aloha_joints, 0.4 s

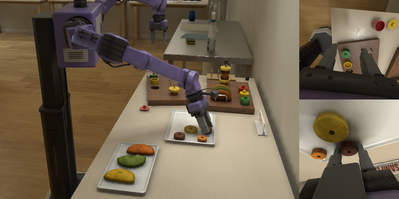R joints 96 60 57 90 -97 -59 -96, 593 -408 27, 38 -18 -91, 43 90 0, 42. L joints 140 64 45 122 -44 -99 -28, 426 276 217, 1 4 -100, 95 -30 0, 56. Torso joints 811. Base. Camera 339 -1600 649, 2 92 -39, 100 -2 1
[2.445, 1.109, 0.785, 2.121, -0.759, -1.734, -0.495, 0.60, 1.683, 1.045, 0.993, 1.568, -1.691, -1.022, -1.677, 0.44, 0.811, 0.000, 0.000, 0.000]

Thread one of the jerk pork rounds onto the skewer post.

[2.443, 1.112, 0.784, 2.122, -0.763, -1.733, -0.497, 0.59, 1.772, 1.069, 1.037, 1.718, -1.636, -1.209, -1.546, 0.43, 0.812, 0.000, 0.000, -0.001]
